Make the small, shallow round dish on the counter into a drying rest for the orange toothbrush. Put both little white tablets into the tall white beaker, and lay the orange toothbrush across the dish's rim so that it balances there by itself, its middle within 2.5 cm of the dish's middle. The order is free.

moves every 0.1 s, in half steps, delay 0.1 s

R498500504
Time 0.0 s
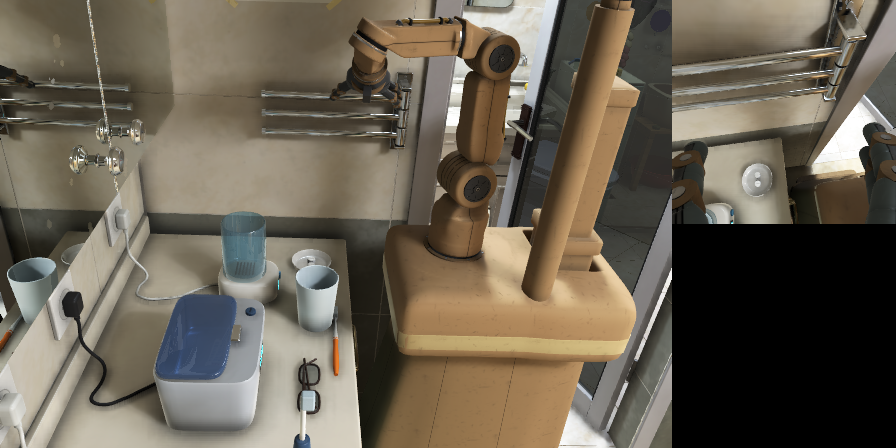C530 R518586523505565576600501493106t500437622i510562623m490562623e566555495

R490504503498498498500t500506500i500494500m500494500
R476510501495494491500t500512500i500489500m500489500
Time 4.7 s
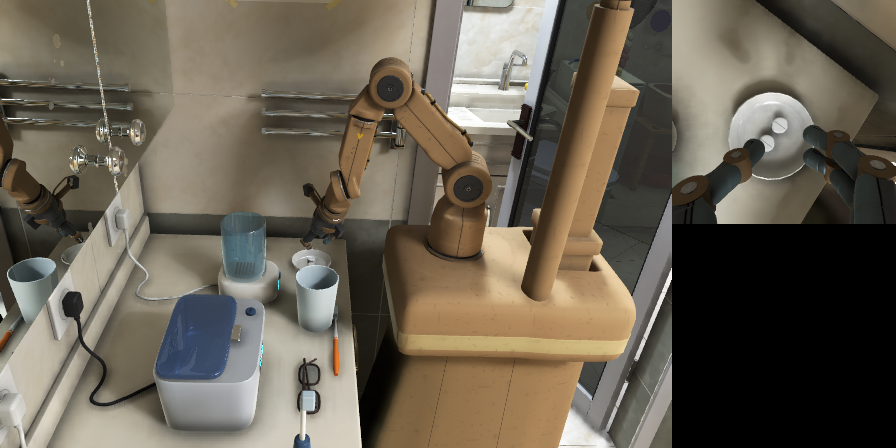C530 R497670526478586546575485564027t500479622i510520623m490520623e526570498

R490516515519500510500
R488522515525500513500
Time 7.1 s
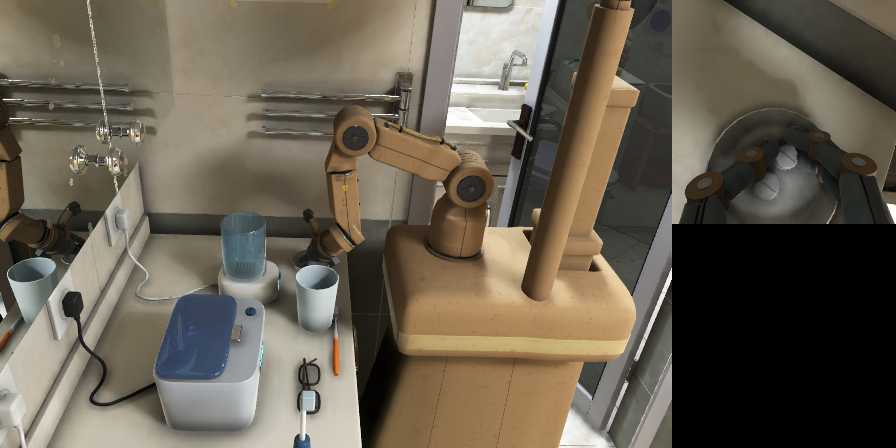C530 R493683530468568566578479559007t500490621i510507621m490515623e512591493

hold
hold
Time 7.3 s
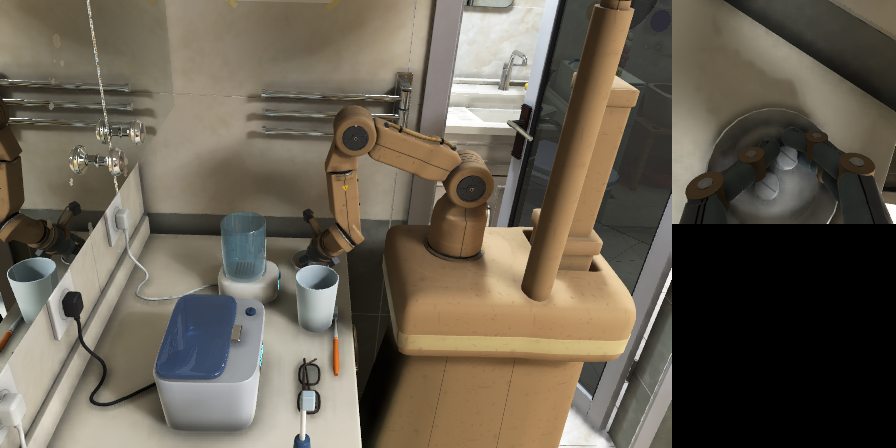C530 R493683530468568566578479559006t500490621i510505621m490515623e512591493

R498494498
R499484492
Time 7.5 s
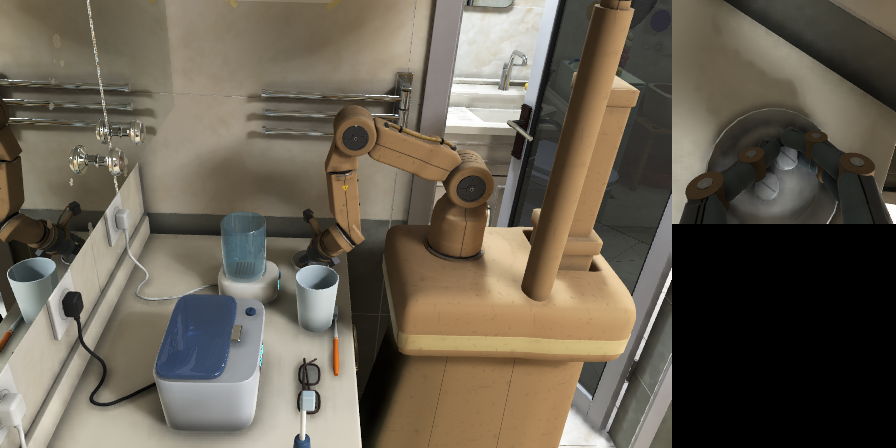C530 R493683530468568566578479559006t500490621i510505620m490515623e512591493

R500472482502496500500t500504499i500502501m500490497
R499464474502492500500t500502500i500504502m500492498
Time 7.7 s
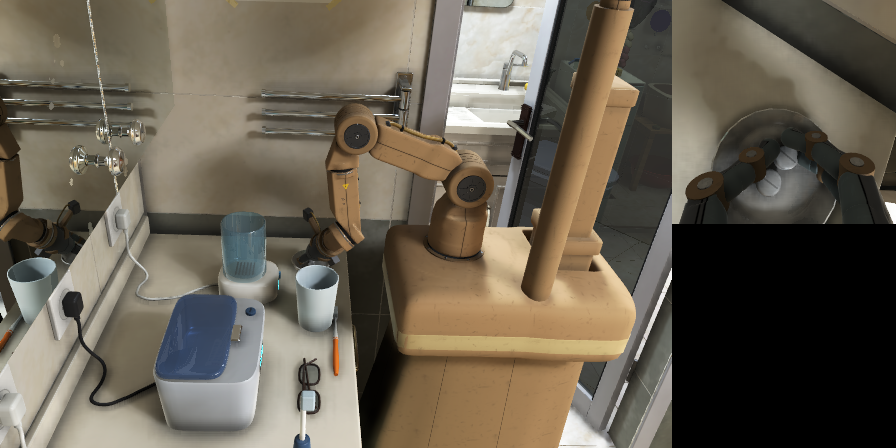C530 R493681529468568566578479559006t500490621i510505620m490515623e512589492

R498456462504490498500i500503501
R499448454506488499500t500505498m500492497
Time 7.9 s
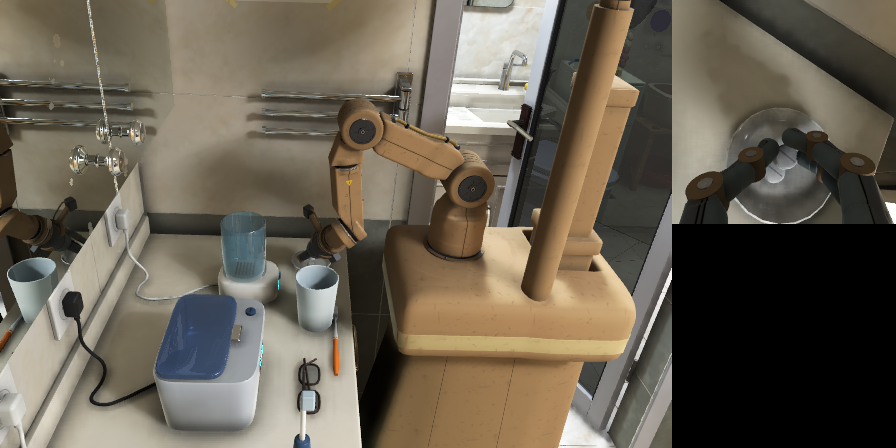C530 R493677526466567566576478561007t500489622i510506621m490515624e514586489

R500442442506484499500t500507497i500499500m500492497
R502438432504482500500t500508497i500498500m500491497
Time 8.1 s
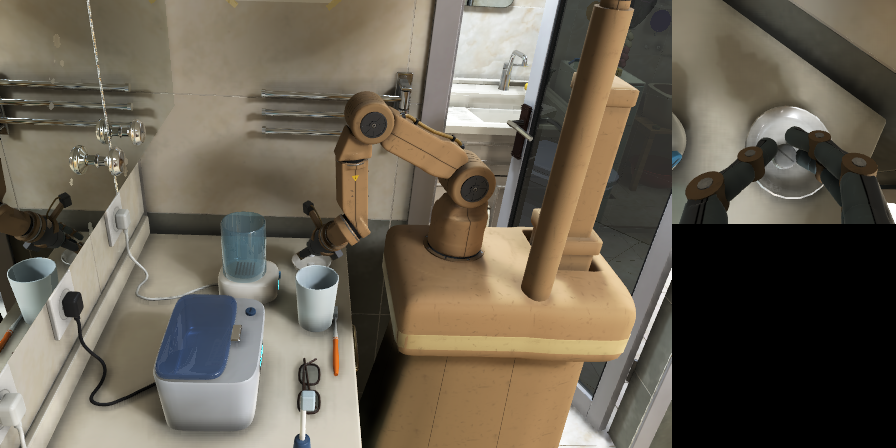C530 R493671521464566566573476564008t500488622i510508621m490514624e518581484

R502436424502482502500t500508496i500497499m500490496
R505438416498482504500t500509496i500497499m500489496
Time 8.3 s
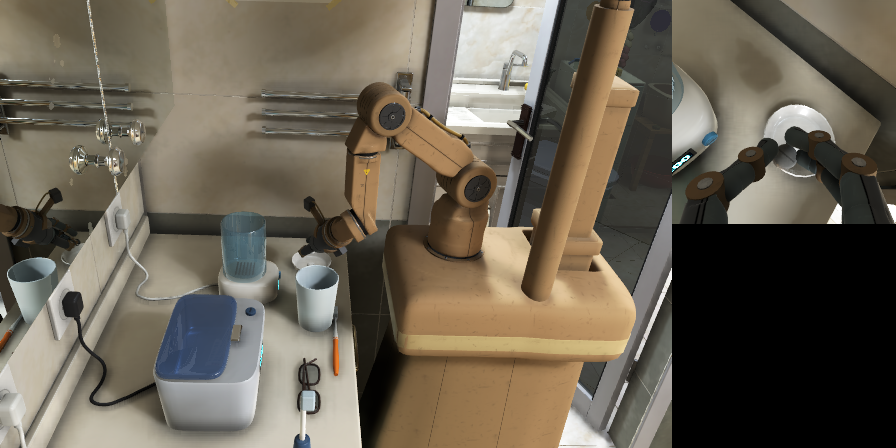C530 R493664513459565564568475569007t500489622i510507622m490514624e524575479

R508446410494482503500
R510454409490482501500t500508497m500488496
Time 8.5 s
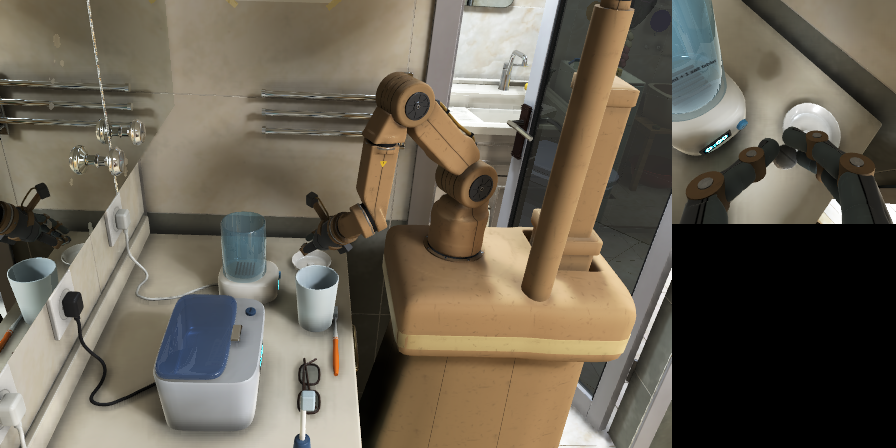C530 R494657503454564561564476573006t500490622i510505621m490515624e532569476

R512472409490480499500
R513490417492480497500
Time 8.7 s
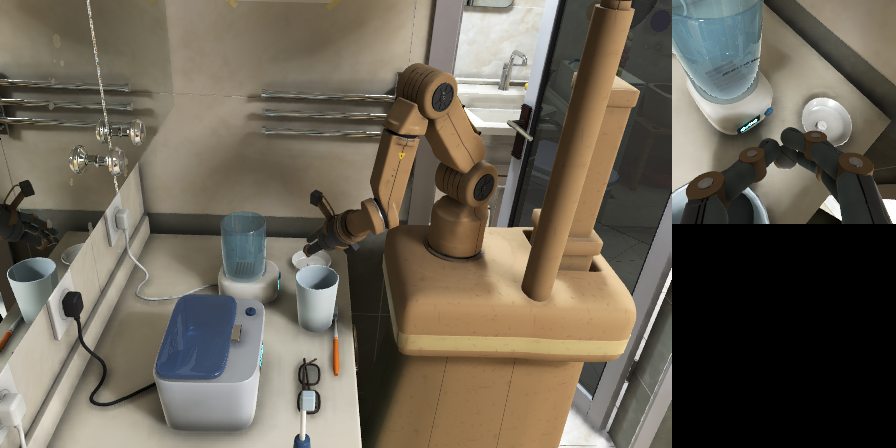C530 R495652493449566555558479578005t500490622i510505621m490515624e540565474

R511506439497484494500
R506516462501488492500
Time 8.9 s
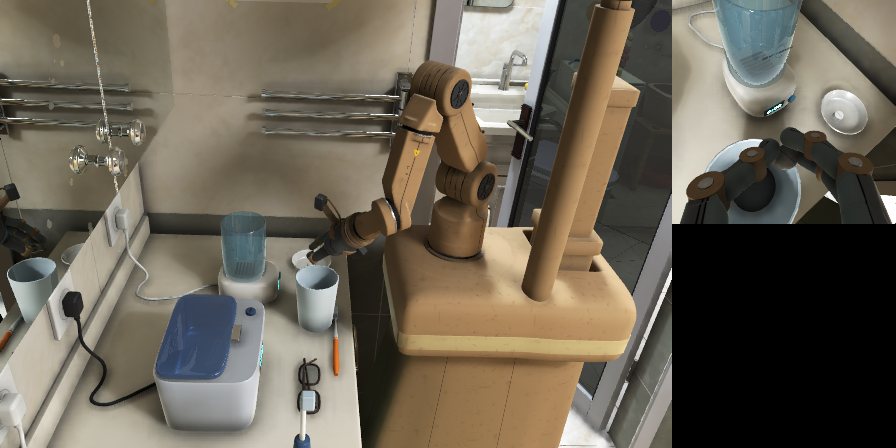C530 R497650483446568549552481583005t500490622i510504621m490515624e543564472

R502512482t500506498i500501500
Rt500503499i500503501m500491497
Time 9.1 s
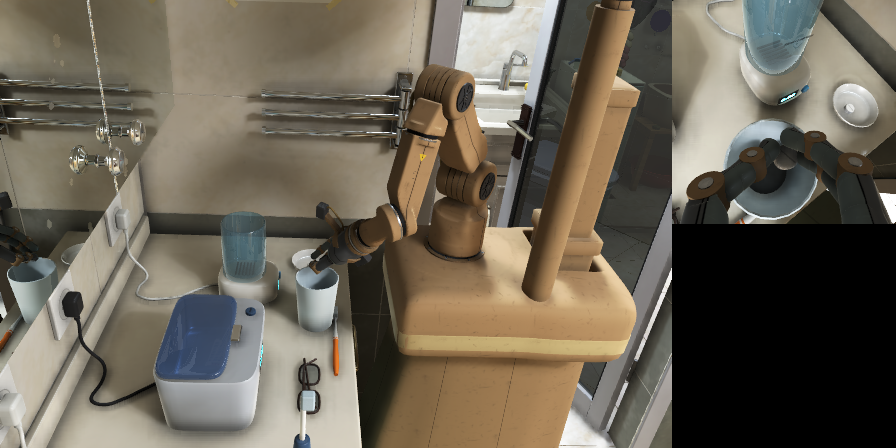C530 R498652478445569547548479585005t500490622i510504621m490515624e544565470

Rt500502499i500504501m500492497
hold
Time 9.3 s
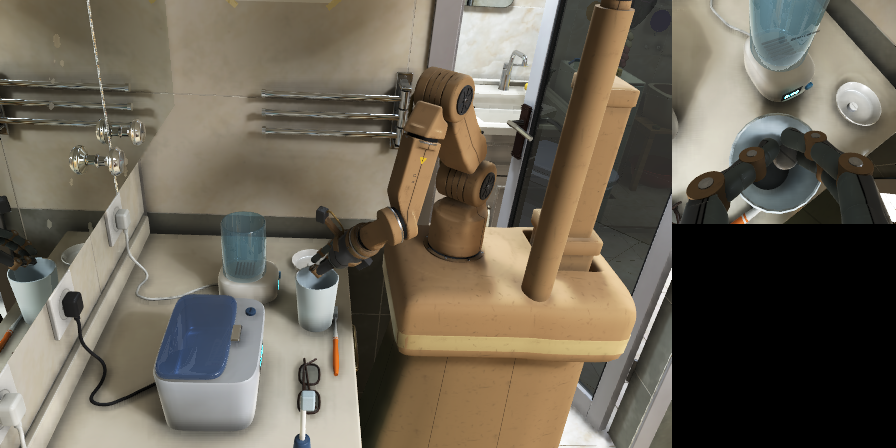C530 R498653477445569547547479586006t500489622i510505621m490515624e544565469

R498504502
R496514502t500504499m500493498
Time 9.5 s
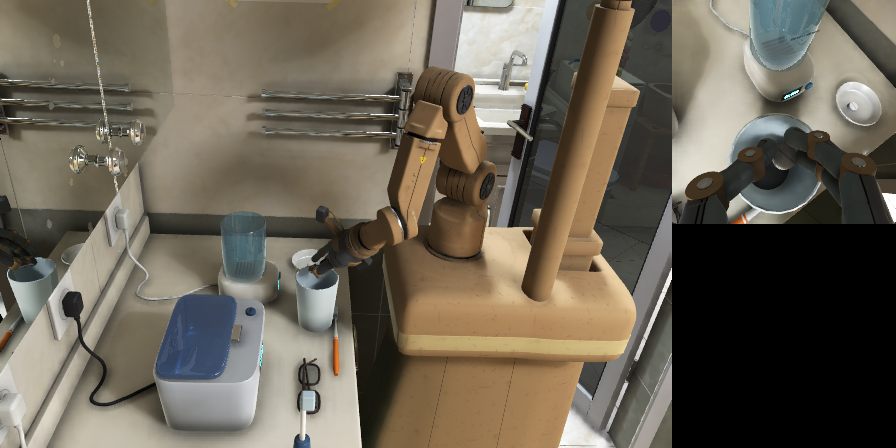C530 R498653477445569547547479586008t500488622i510507621m490514623e544565469

R494524501t500503499m500495498
R496526502t500501500m500498500
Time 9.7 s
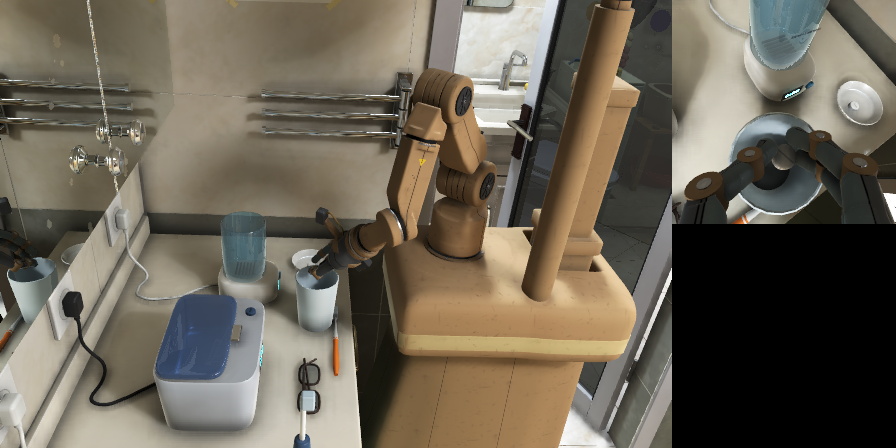C530 R498654477445569547547479586009t500488622i510508622m490514623e543566468

R498522502t500499500m500501500
R500512502i500501500m500501500
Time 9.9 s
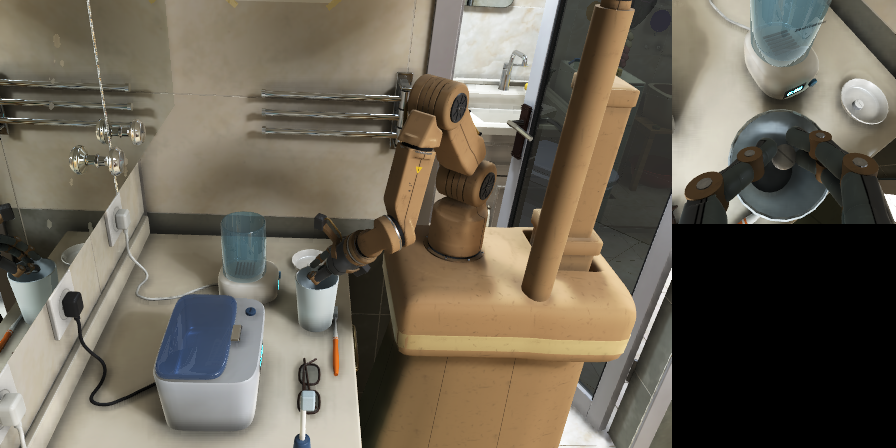C530 R497657477445569547547479586009t500488622i510508622m490514623e541568466

R500504502t500498500i500502500m500502500
Rt500497500i500503500m500502500
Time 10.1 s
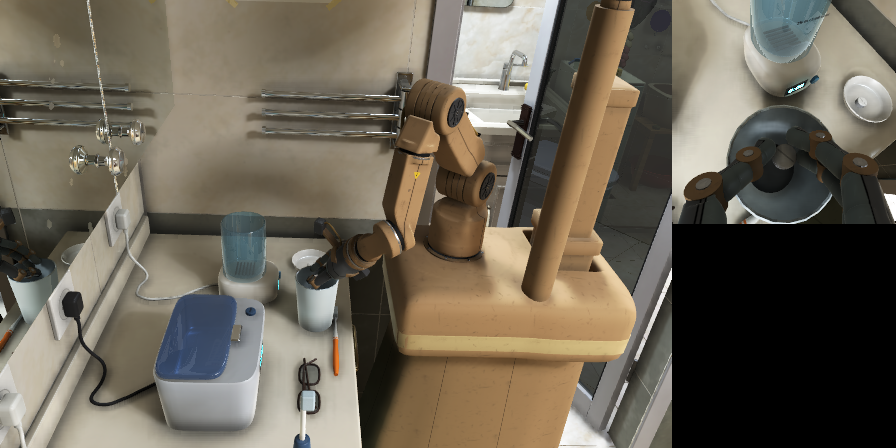C530 R497658477445569547547479586011t500487623i510508622m490515624e540569465

Rt500496500i500505500m500504500
Rt500496500i500506501m500503500
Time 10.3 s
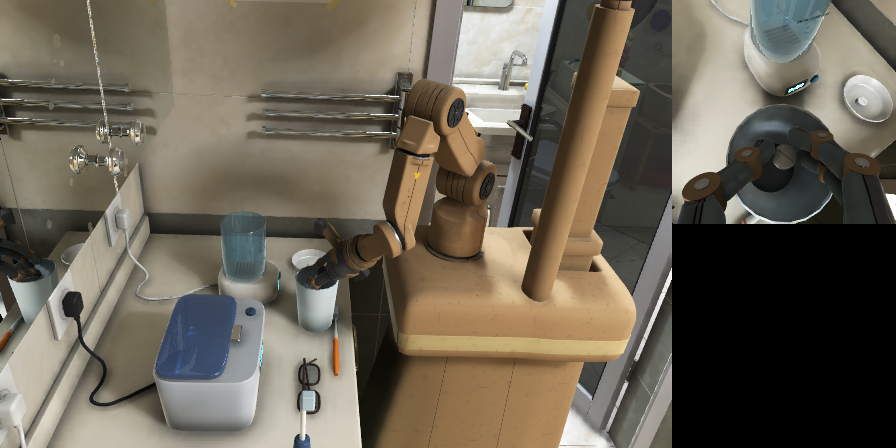C530 R497659477445569547547479586013t500485623i510510622m490516624e540569465

Ri500506501m500501499
hold
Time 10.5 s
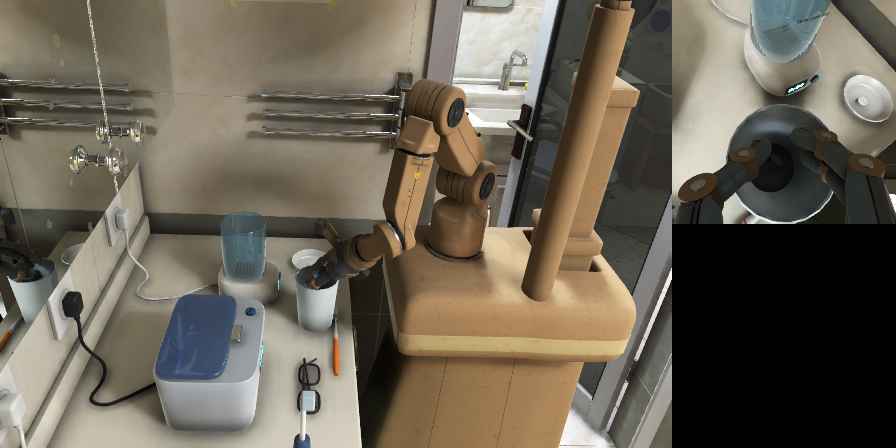C530 R497659477445569547547479586018t500483623i510513622m490518624e540569465

Ri500503501m500499500
hold
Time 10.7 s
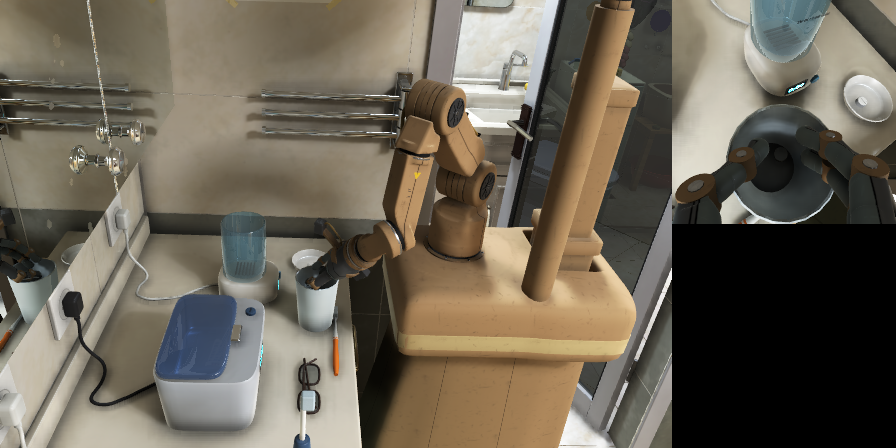C530 R497659477445569547547479586021t500482623i510516622m490518623e540569465

hold
R498484502t500499499i500502500m500501500
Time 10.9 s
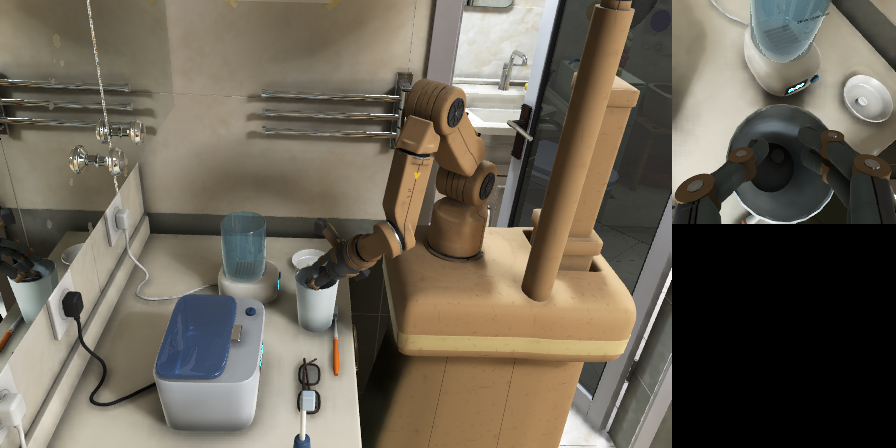C530 R497659477445569547547479586021t500482623i510517623m490518623e540569465

R498466504t500497500i500503500m500502500
R497450510
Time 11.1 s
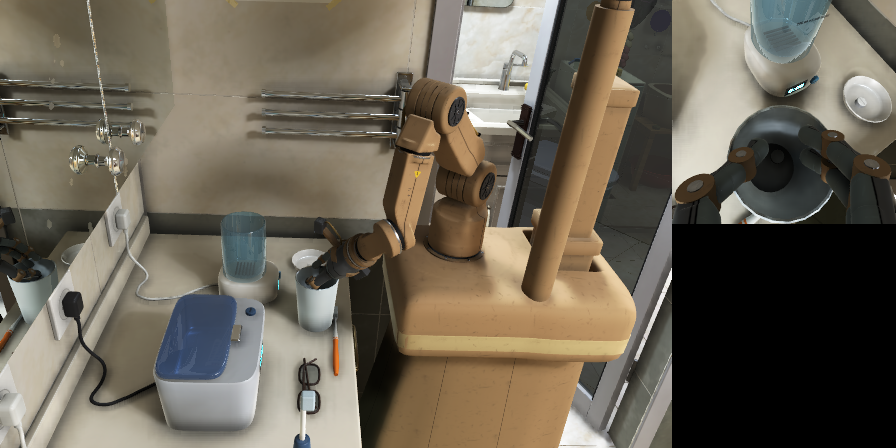C530 R497657477445569547547479586022t500481623i510517623m490518623e541568466

R494440515498502502500t500498500
R491450529493508505500
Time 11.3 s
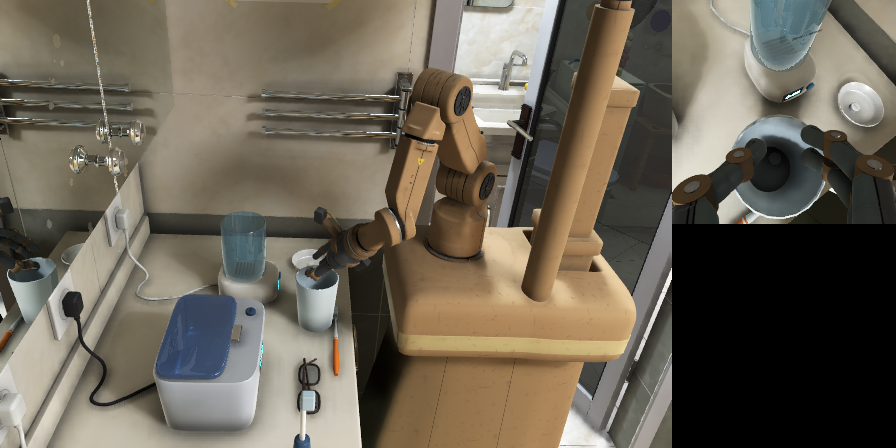C530 R497652478445570547547479586025t500480622i510519623m490519623e544565470

R489474543493514507500
R487512563498522502500
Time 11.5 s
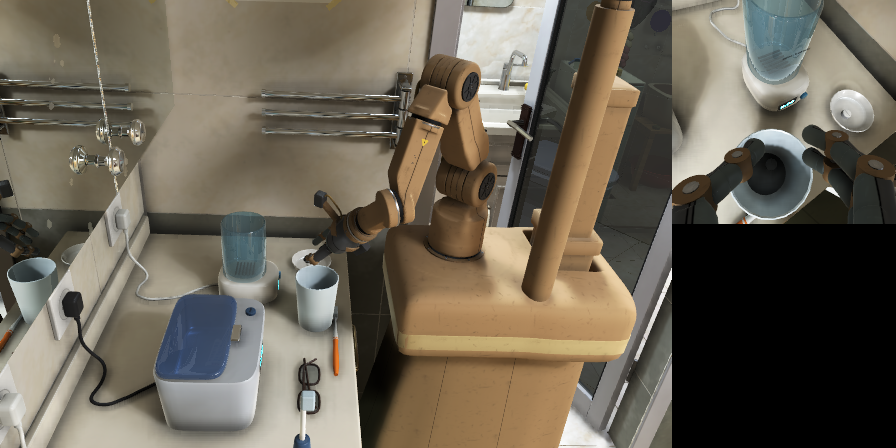C530 R497646481445570546549482585026t500479622i510520623m490520623e547561476

R485546579501528494500
R487562585499530490500
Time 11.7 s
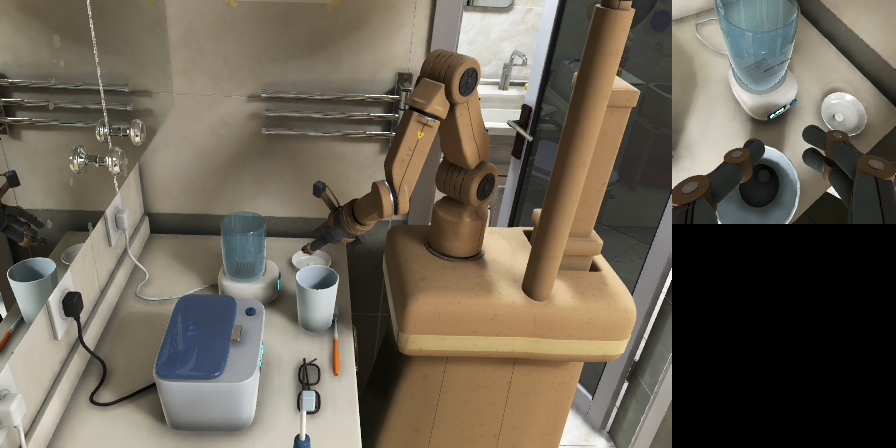C530 R496646487448570549556484581027t500479622i510520623m490520623e545561477

R490568585497532490500
R496568586495534491500
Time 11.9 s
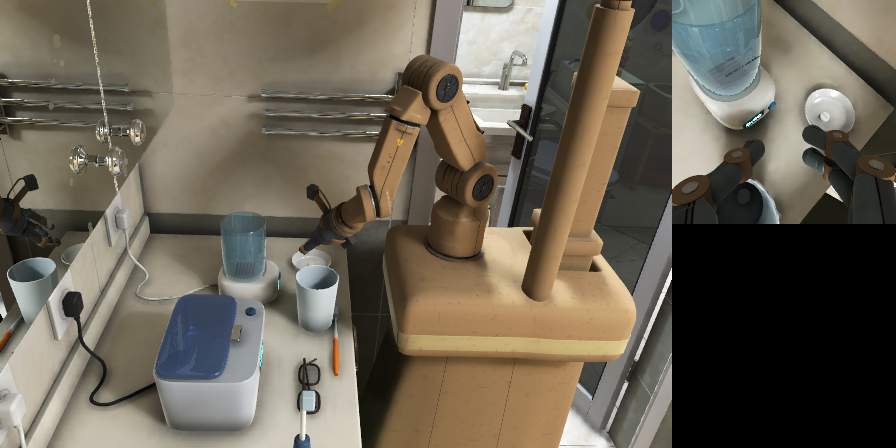C530 R494653497457572555564482574027t500479622i510520623m490520623e538564478

R500564587493534493500
R503556583494530495500
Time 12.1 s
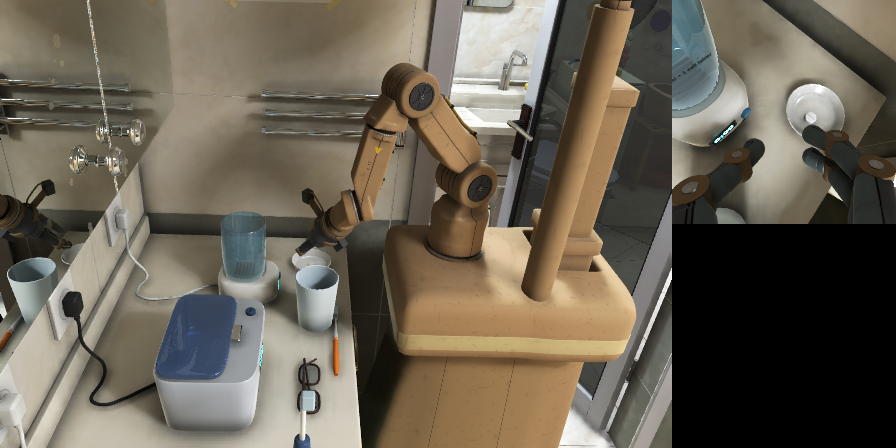C530 R494661506467574558573481566027t500479622i510520623m490520623e530569481

R502550571496522498500
R499546546
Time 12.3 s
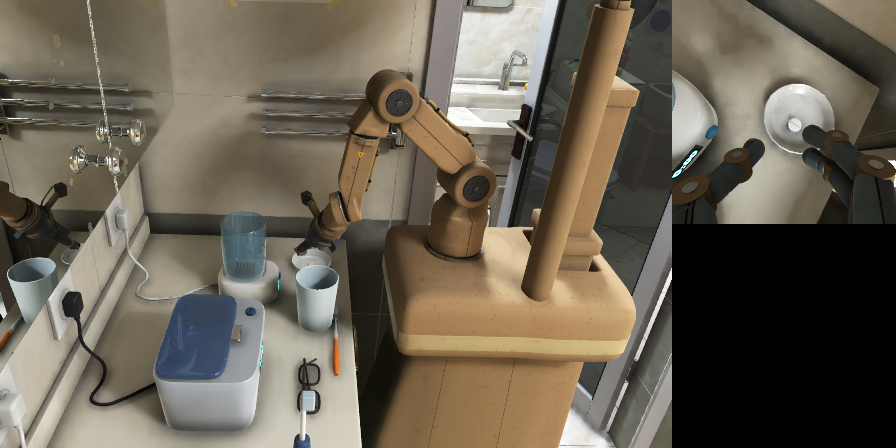C530 R495667515475576560580481557027t500479622i510520623m490520623e524573485

R498538522
R497522508
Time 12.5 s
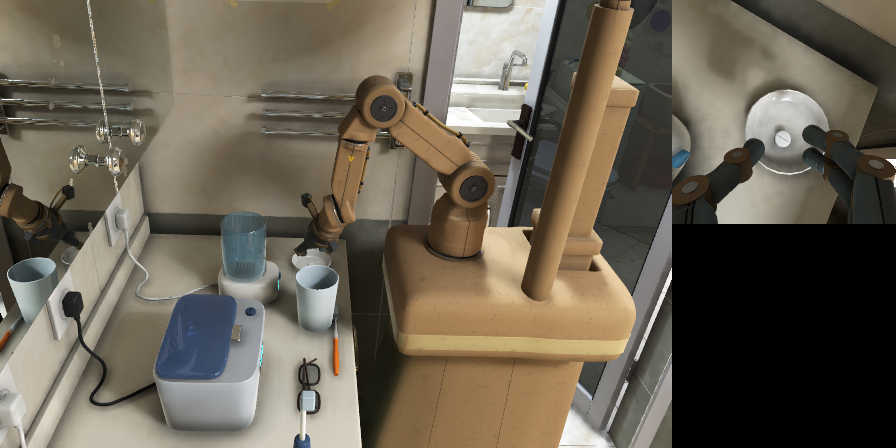C530 R495672521479577560582481554027t500479622i510520623m490520623e520577489

hold
hold
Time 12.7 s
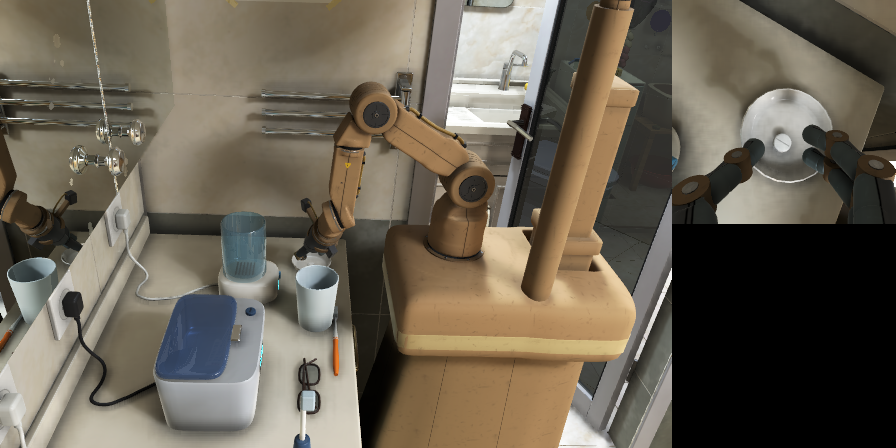C530 R494675522478577560582481554027t500479622i510520623m490520623e518579489

R500500502500502500500
hold
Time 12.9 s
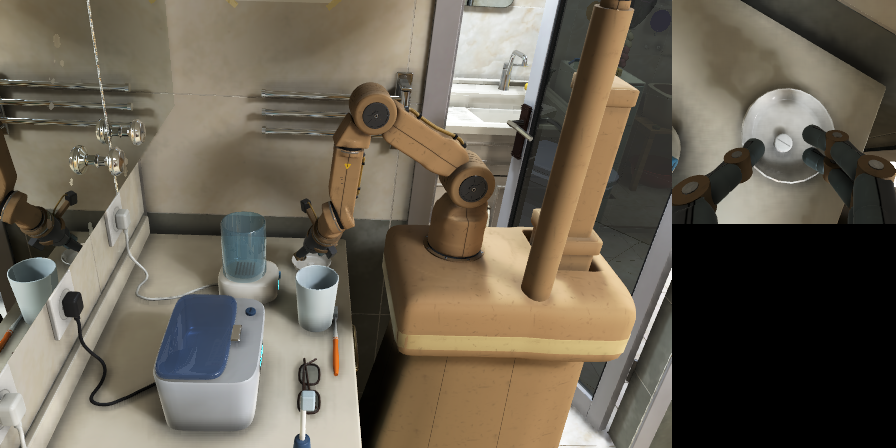C530 R494675521478577560582481554027t500479622i510520623m490520623e518579489

hold
R497510508
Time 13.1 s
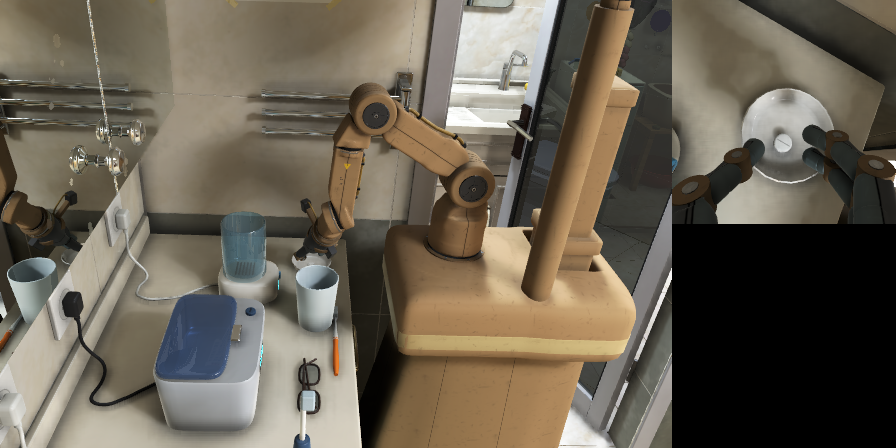C530 R494675521479577560583481553027t500479622i510520623m490520623e518579489

R496518516
R496522516
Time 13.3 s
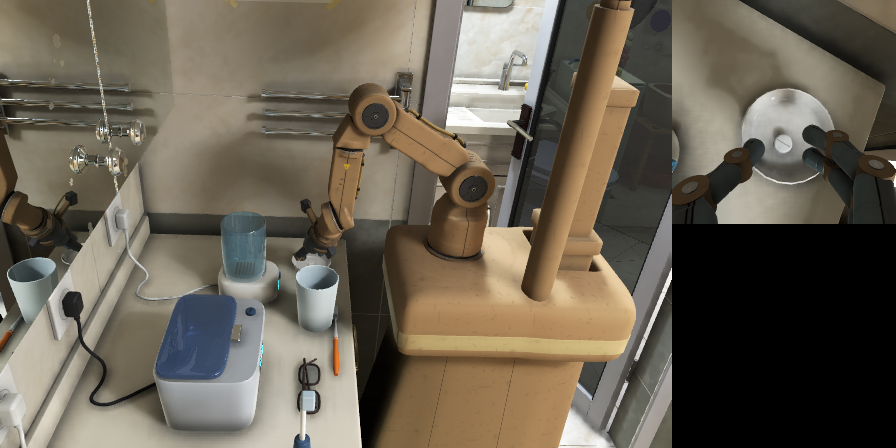C530 R494676522479577561583481553027t500479622i510520623m490520623e518580489

R497524512
R497522506
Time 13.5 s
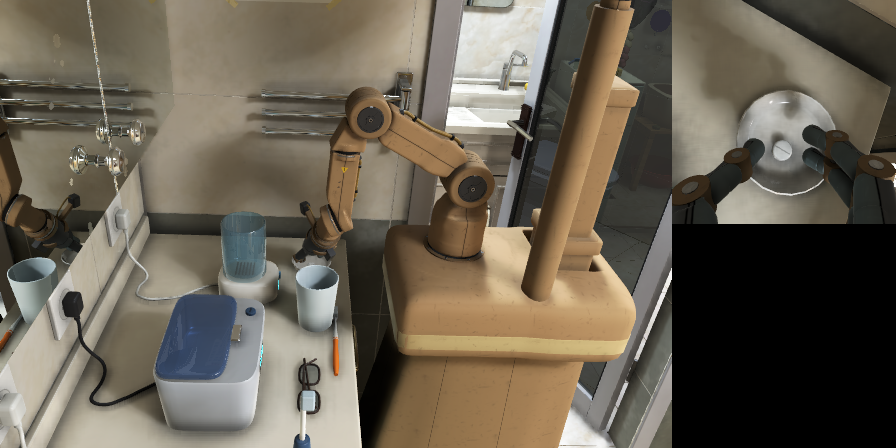C530 R494678524479577561583481553027t500479622i510520623m490520623e516582491

R498520504t500503500i500497500m500497500
R500516504t500505500i500495500m500494500
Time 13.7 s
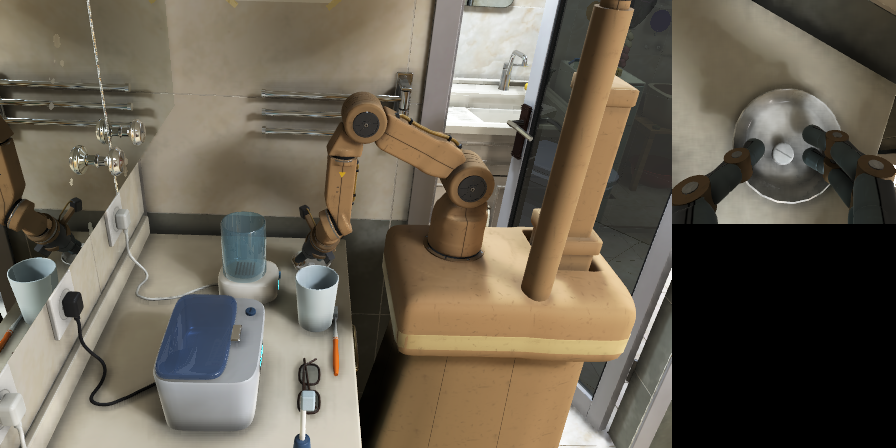C530 R494681524479577561583481553027t500479622i510520623m490520623e515584491

R500510502t500505500
Rt500505500i500495500m500494500
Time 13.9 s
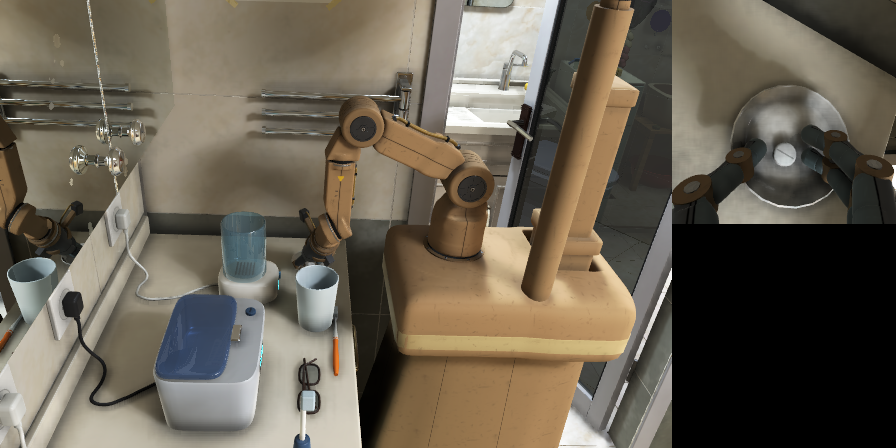C530 R494682524479577561583481553022t500481622i510518623m490518623e514586491

R498502502t500505500i500495500m500495500
Rt500505500i500495500m500494500
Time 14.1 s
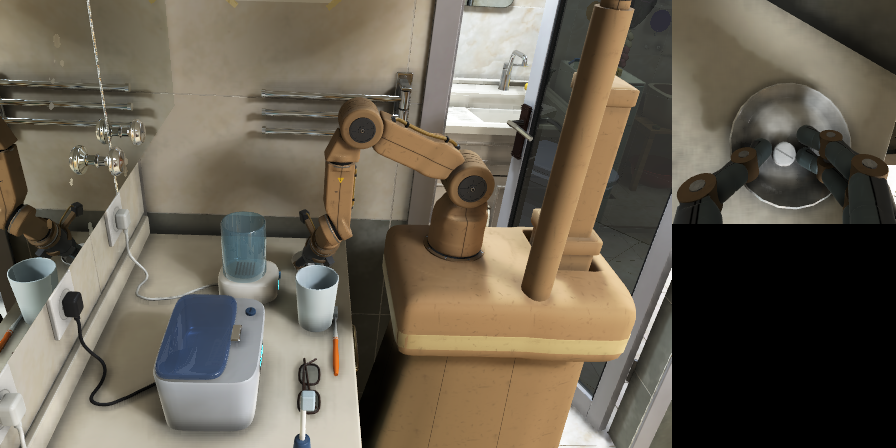C530 R494683524479577560583481553016t500484622i510515623m490515624e514587491

Rt500501500i500495500m500497499
Rt500502499i500499499m500496498
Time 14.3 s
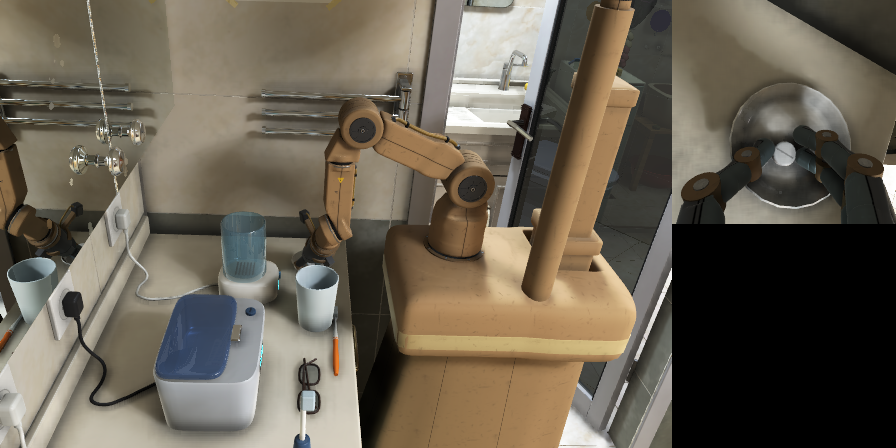C530 R494683524479577561583481553012t500486622i510512623m490514624e514587491

Rt500506497i500497498m500493497
Rt500510495i500495497m500490496
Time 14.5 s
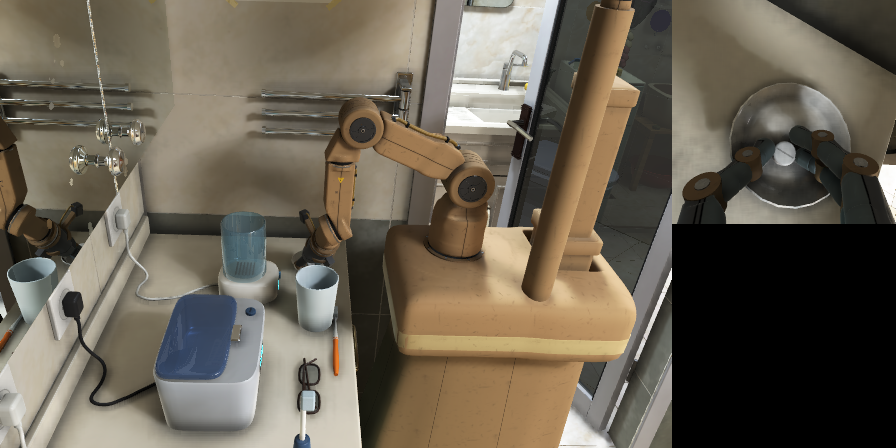C530 R494683524479577561583481553012t500486622i510510623m490514624e514587491

Rt500509496
Rm500489496
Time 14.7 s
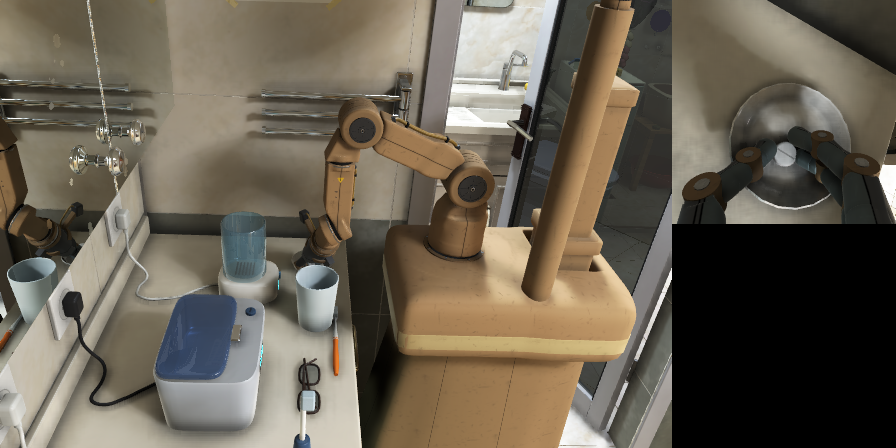C530 R494683524479577561583481553009t500488621i510509621m490514623e514587491

Rt500507498
hold
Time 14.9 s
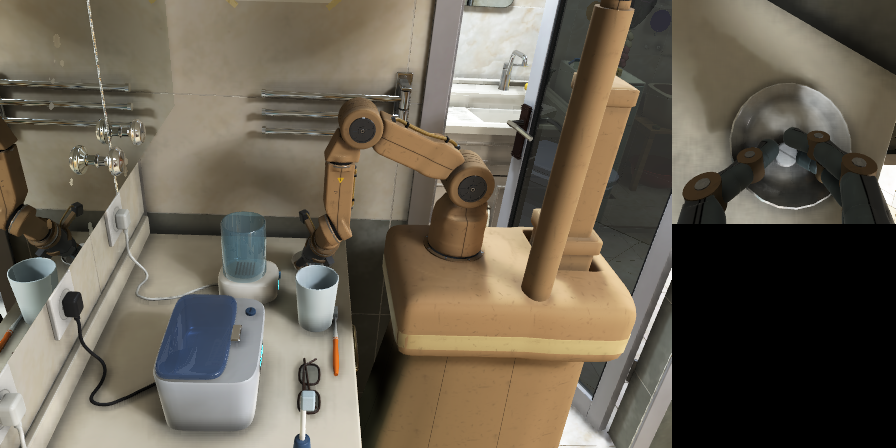C530 R494683524479577561583481553007t500489621i510506620m490514623e514587491

hold
R500492502
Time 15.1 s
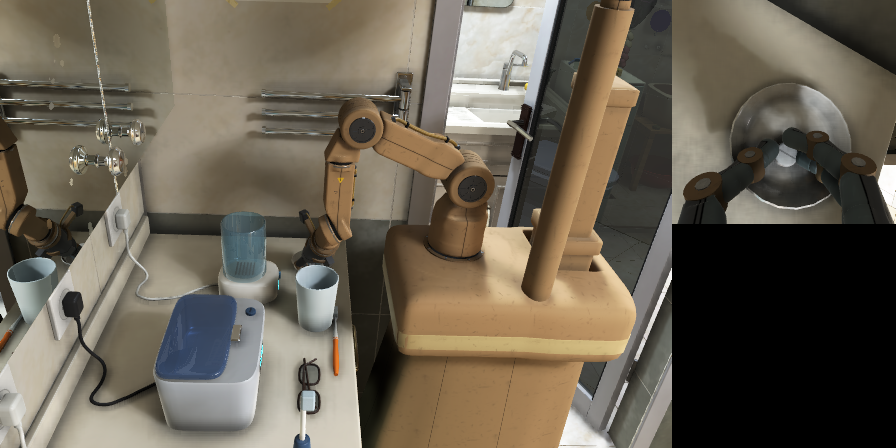C530 R494683524479577561583481553006t500489621i510506620m490514623e514587491

R502482500
R502472498500498500500t500504498i500502501m500490497
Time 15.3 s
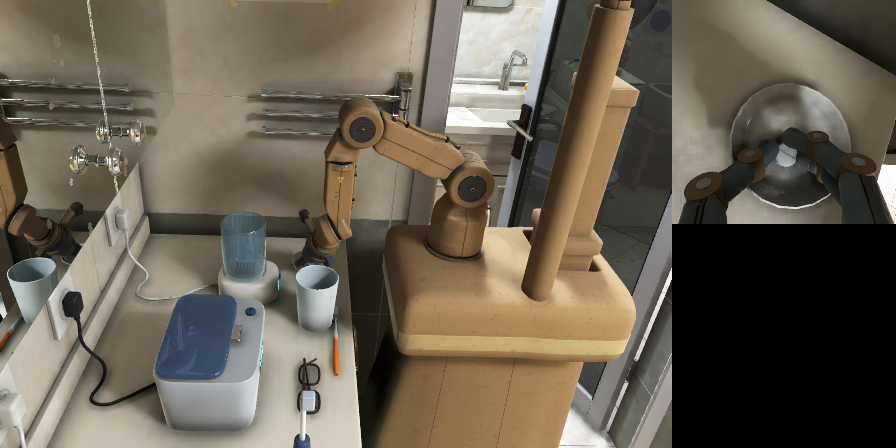C530 R494682524479577560583481553006t500489621i510506620m490514623e514586491

R503462494500496500500t500501500i500504502m500492498
R502452486500494502500
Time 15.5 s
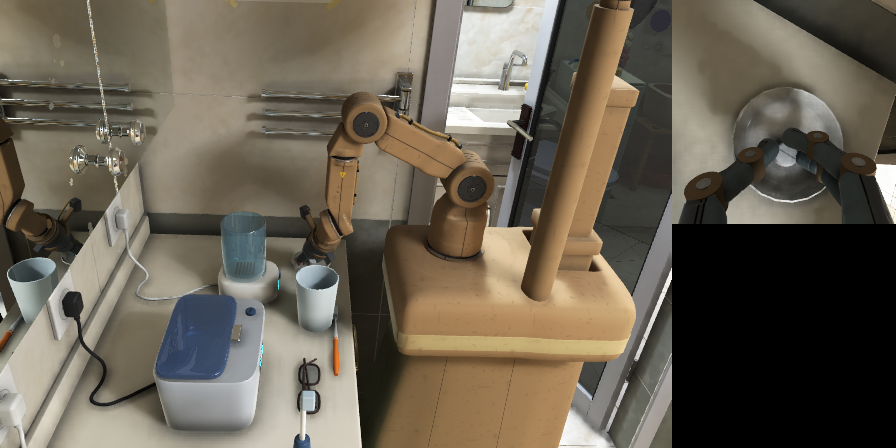C530 R494679524478577560582481554007t500489621i510506620m490514623e516583491

R502446478502492502500i500502501m500493498
R502442466504486502500t500505498
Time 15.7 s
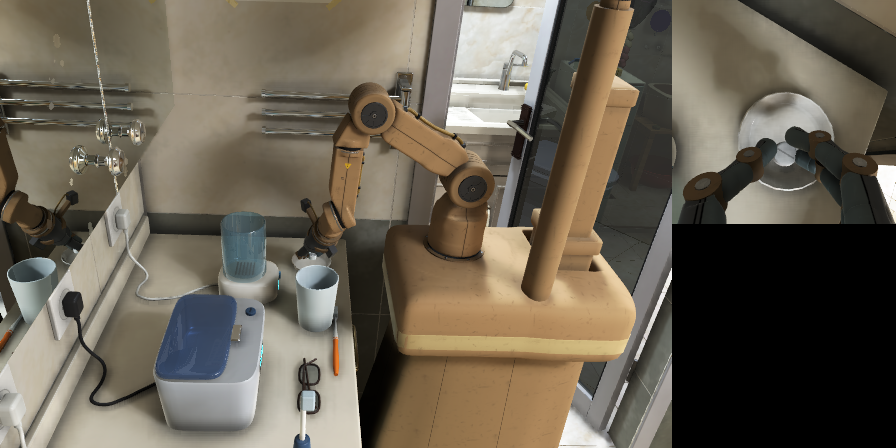C530 R494674522476577560581482556009t500487622i510508622m490514624e519578490

R501440454504482502500t500506497i500499499m500493497
R501444440504478502500t500507497i500498499m500492497
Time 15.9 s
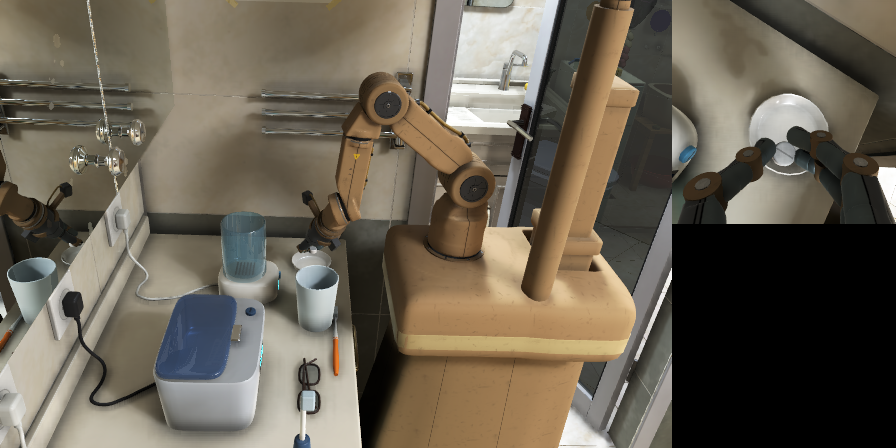C530 R494667518473576559578482559010t500487622i510509622m490513624e524573487

R500448430504474502500t500508497i500497499m500491497
R500456424504472502500t500508497i500497499m500489496
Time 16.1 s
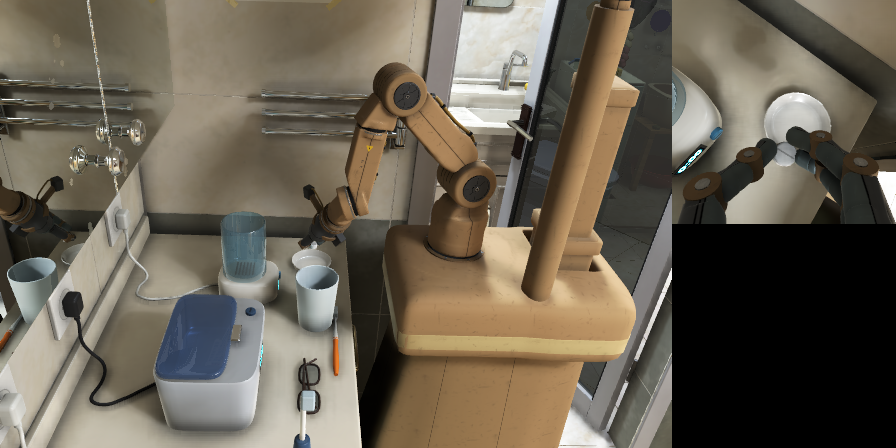C530 R495661511467574558573482565008t500488622i510508621m490514624e530568484

R503464420506472503500
R505472418506474503500t500508497m500488496
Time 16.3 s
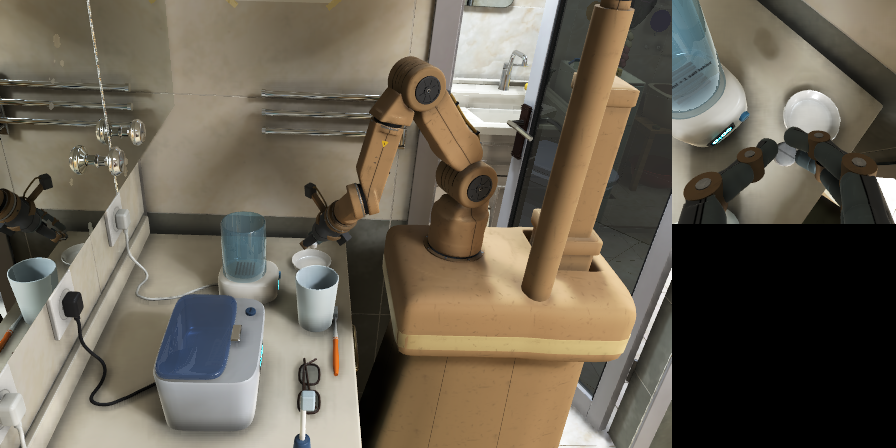C530 R495655503460573555566481573007t500489622i510506621m490514624e536565481

R507478418504476502500i500499500
R511488423502478500500
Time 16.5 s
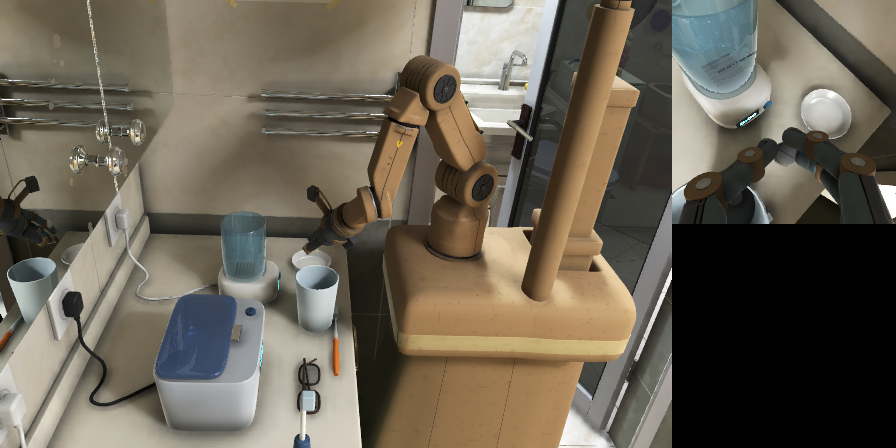C530 R495652493454571553559480578007t500489621i510506620m490514624e540563477

R514498431502482500500
R512510449500488502500
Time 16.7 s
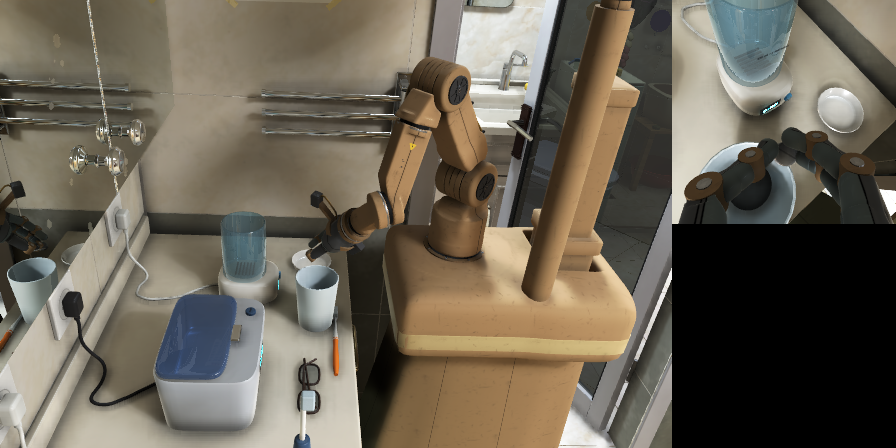C530 R497650484449570550552479583006t500489621i510505621m490514624e543563474

R508518469500492500500
R504512486t500506498i500501500m500488496
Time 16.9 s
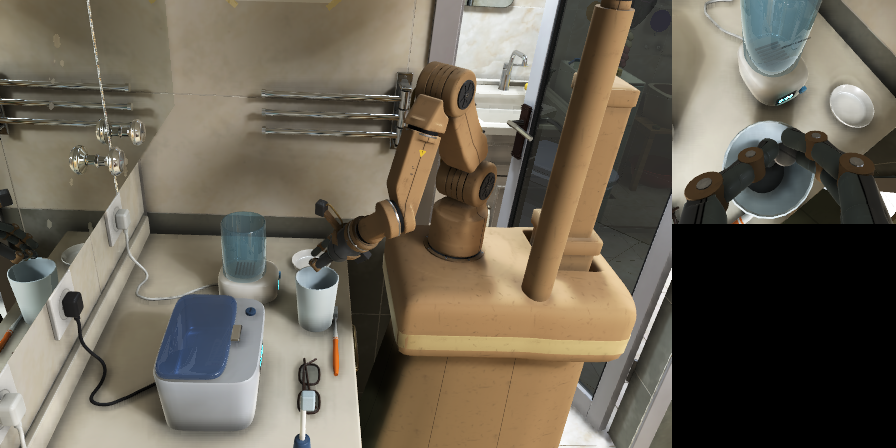C530 R498651478446569548548479585006t500489621i510505621m490514624e545564470

Rt500502499i500503501m500491497
Ri500504501m500492497
